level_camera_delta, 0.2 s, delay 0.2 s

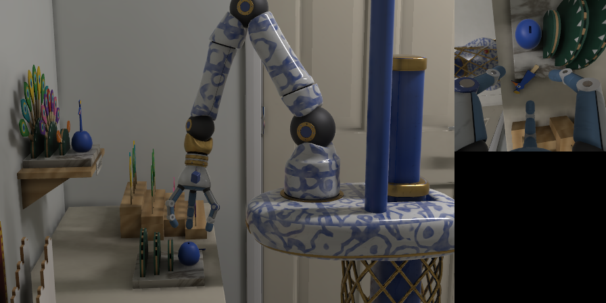R -101 525 1633, -11 95 -31, -90 4 44, 78, tips 0 -54 147, 37 21 144, -39 22 145. Base. Camera 1394, 0 20 98, 100 1 0

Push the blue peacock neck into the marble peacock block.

R498508510495508500468t500517492i487492488m514492488 B500500500
